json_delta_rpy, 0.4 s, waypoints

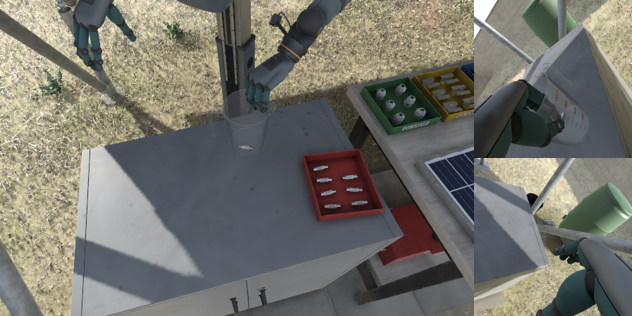R 434 13 248, 0 0 -100, 100 0 0, 96, tips 15 -12 123, 21 106 124, 4 106 125, -13 107 122, -28 104 102. L 298 323 105, 22 1 -98, -87 46 -19, 0, tips 21 -43 123, 19 -57 125, 5 -51 124, -13 -49 121, -27 -52 109. Camera 755 562 650, -44 -31 -84, -52 85 -4

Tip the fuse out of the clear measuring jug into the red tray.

{"right": {"position": {"x": -0.2, "y": 0.1, "z": -0.3}, "rotation": {"roll": 0.1, "pitch": -0.1, "yaw": 0.0}}, "left": {"position": {"x": 1.8, "y": -2.7, "z": -10.3}, "rotation": {"roll": -1.0, "pitch": 1.9, "yaw": 7.9}, "grip": 0.04, "thumb": {"thumb_x": -1.4, "thumb_y": 5.6, "thumb_z": 0.3}, "index": {"index_x": 0.0, "index_y": -5.1, "index_z": 0.1}, "middle": {"middle_x": 0.0, "middle_y": -5.7, "middle_z": 0.1}, "ring": {"ring_x": -0.6, "ring_y": -6.0, "ring_z": 0.2}, "little": {"little_x": 0.0, "little_y": -5.7, "little_z": 0.0}}}
